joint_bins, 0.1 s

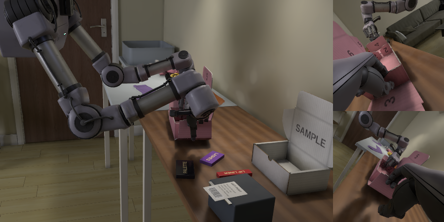R joints 24 18 92 75 -98 -66, 524 -204 84, 8 33 -94, 8 94 34, 53, tips 15 13 124, 24 81 125, 5 80 125, -11 40 66, -27 38 59. L joints 32 -3 77 48 -106 -69, 531 96 32, -12 -20 -97, -3 98 -19, 0, tips 17 -42 122, 21 -53 126, 5 -54 127, -12 -43 56, -26 -32 62. Torso joints 409. Base. Camera 323 -1243 508, 10 94 -32, 99 -10 3

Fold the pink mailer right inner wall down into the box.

128 122 132 123 126 132 145 128 128 128 128 128 128 128 128 128 128 128 128 128 128 128 128 128 128 128 128 128 0 128 128 128 128 128 128 128 128 128 128 128 128 128 128 128 128 128 128 128
